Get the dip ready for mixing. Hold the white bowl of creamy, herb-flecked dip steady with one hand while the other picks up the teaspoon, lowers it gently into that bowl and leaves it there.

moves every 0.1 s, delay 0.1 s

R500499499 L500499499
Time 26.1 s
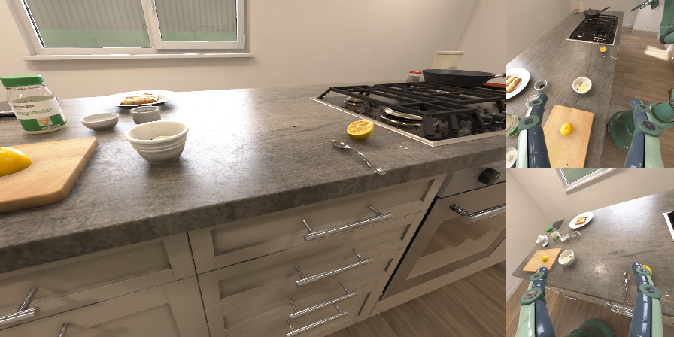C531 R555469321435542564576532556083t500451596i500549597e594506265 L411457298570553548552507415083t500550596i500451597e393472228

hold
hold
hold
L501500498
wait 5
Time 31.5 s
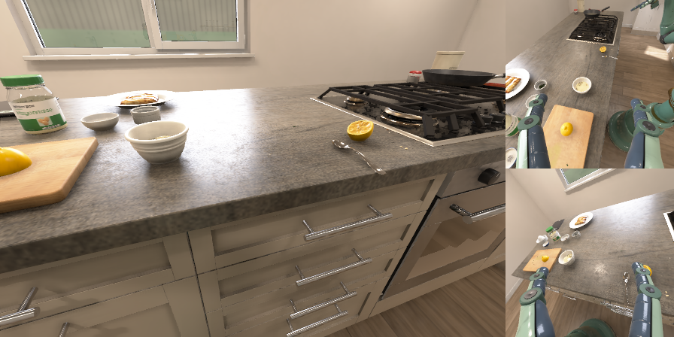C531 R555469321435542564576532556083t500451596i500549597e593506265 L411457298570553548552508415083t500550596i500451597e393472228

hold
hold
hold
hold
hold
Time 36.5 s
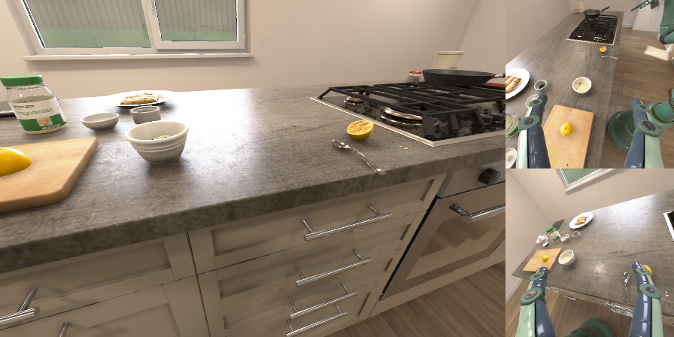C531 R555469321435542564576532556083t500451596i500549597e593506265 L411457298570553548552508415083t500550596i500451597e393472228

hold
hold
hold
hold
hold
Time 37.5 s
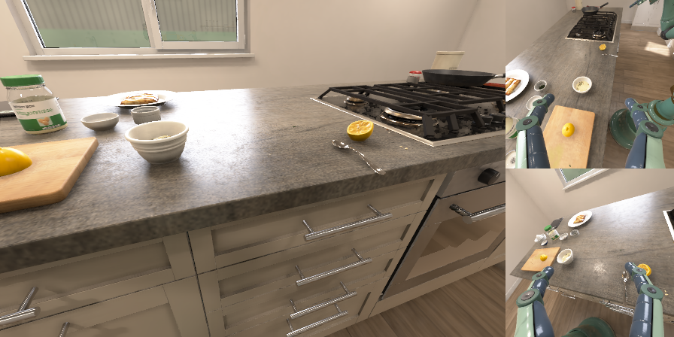C531 R555471322437544564577532555070t500459597i500539597e594506265 L413458299569555546549511414070t500541597i500460597e393473230

R497521512495502493500t500506500i500489500 L521522512504508512500t500494500i500511500
R497522512495502493500t500505500i500488500 L520523512504508512500t500495500i500511500
R497522511495502493500t500505500i500488500 L520524511503508512500t500495500i500511500
R498523510495502493500t500506500i500488500 L519525511503508512500t500494500i500507500
R498523509495502493500t500507500i500495500 L519525511503508512500t500493500i500505500
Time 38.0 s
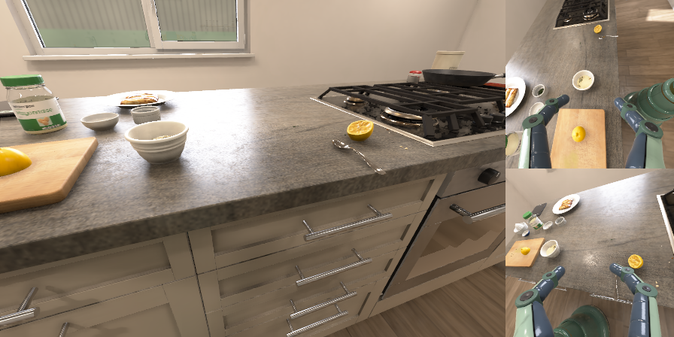C531 R553483329446558561583526549044t500469596i500524597e595504264 L424470306563567540532525409045t500531597i500475597e395476235

R498523509495502493500t500508500i500495500 L518525510504508513500t500492500i500504500
R498523509495503493500t500509500i500499500 L518526510504508513500t500495500
R497523509495503492500t500510498i500483494 L518526509503508512500t500495500
R497523509495502493500t500504500i500498500 L517526509503508512500t500493498i500511497
R497523508495502493500t500509498i500488496 L516526509503508512500t500497500i500501500
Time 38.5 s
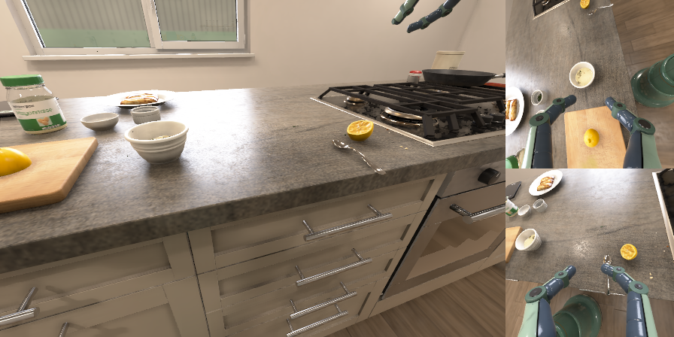C531 R552496335457570557588519543021t500482596i500514596e596501265 L434485312551578536511536407029t500521597i500481597e397479242

R498523508495502493500t500501501i500506502 L516527509504508512500
R498524508494502493500 L516527509504508512500
R498524507495502493500t500497501 L516527508503509512500t500501500
R498524507495502493500 L515528508503509512500i500499500
R497524507495502493500 L515528508504508512500
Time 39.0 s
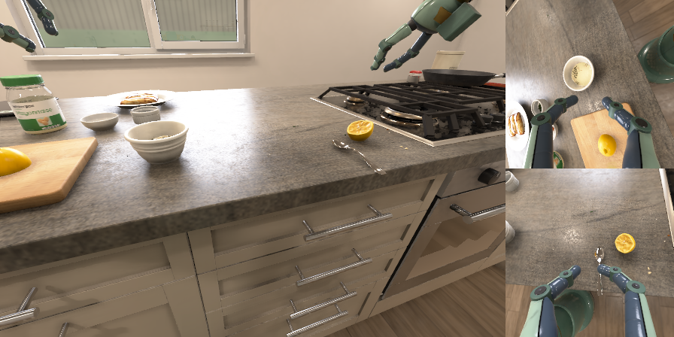C531 R551510340469581550592512538018t500485596i500514596e596497269 L443500318538586534487542410025t500518597i500483597e401484248

R497523506495502493500 L515528508504508512500
R497524506495502493500 L514529507503508512500
R498523506495502493500 L512528507503508512500
R498519504496502494500 L509523505503506510500
R498513501497501496500 L506516502502504507500
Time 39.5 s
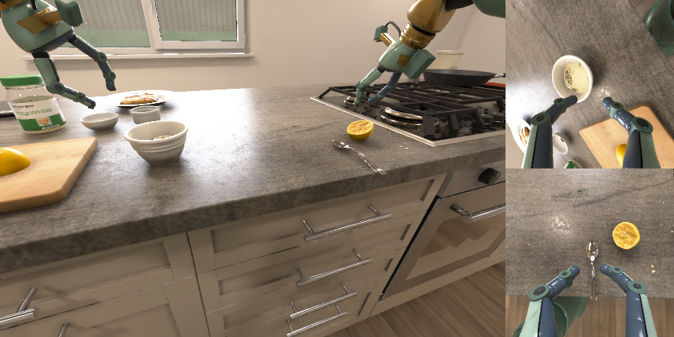C531 R550523345482589543594503534020t500484596i500515596e591501274 L450516323523591535464542417026t500519597i500482597e407489255

R499506500498501498500 L503508500501502503500
R500502499
hold
hold
hold
